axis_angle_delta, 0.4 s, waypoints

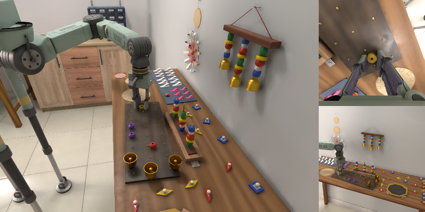R 637 -51 30, 0 0 -100, -83 55 0, 27. Base. Camera 564 -737 468, 18 82 -54, 98 -21 1

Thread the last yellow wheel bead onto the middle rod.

position: 0.2 -0.3 1.8; rotation: -0.08 -0.97 0.24 0.1; gripper: 2.5
base: 0.0 0.0 0.0
